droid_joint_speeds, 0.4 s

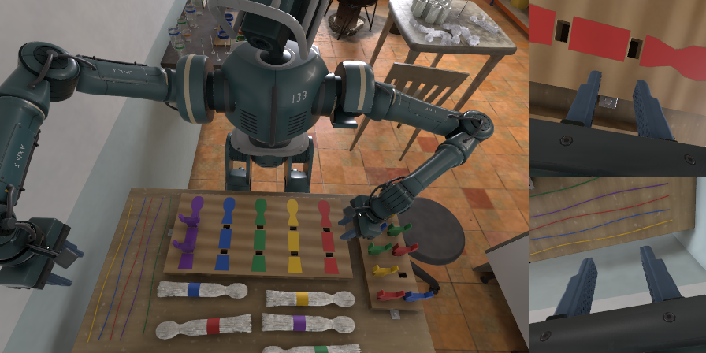R joints -42 137 30 73 -51 82 -82, 515 -405 221, -1 0 -100, 100 1 -1, 46. L joints 70 76 -84 129 -89 67 -40, 332 228 34, 0 -34 -94, -100 -1 0, 34. Torso joints 404. Base. Camera 650 -20 771, -56 0 -83, -3 100 2

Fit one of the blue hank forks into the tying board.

[0.00, 0.00, 0.00, 0.00, 0.00, 0.00, 0.00, 0.58, -0.10, 0.44, 0.04, -0.22, 0.28, -0.02, -0.73, 0.69, 0.000, 0.000, 0.000, 0.000]
